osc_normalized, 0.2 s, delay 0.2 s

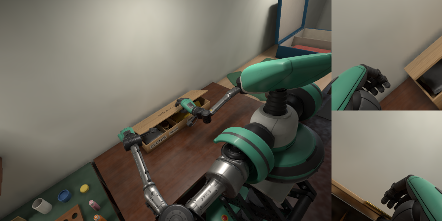R 564 42 976, 76 1 -64, 64 0 76, 24, tips 15 27 124, 21 66 125, 4 66 126, -13 67 122, -28 68 109. L 512 413 1028, 29 -5 -95, -94 16 -30, 49, tips 15 -14 124, 21 -79 125, 4 -79 125, -13 -79 121, -28 -82 109. Base. Camera -99 560 1692, 64 -40 -65, -63 -76 -15

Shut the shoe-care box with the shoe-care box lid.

[-0.039, 0.018, -0.037, 0.000, -0.030, -0.001, 0.56, 0.000, 0.000, 0.000, 0.000, 0.000, 0.000, 0.000, 0.000, 0.000, 0.000, 0.000, 0.000, 0.000, 0.000, 0.000, 0.000, 0.000, 0.000, 0.000, 0.000, 0.000, -0.03, 0.000, 0.000, 0.000, 0.000, 0.000, 0.000, 0.000, 0.000, 0.000, 0.000, 0.000, 0.000, 0.000, 0.000, 0.000, 0.000, 0.000, 0.000]
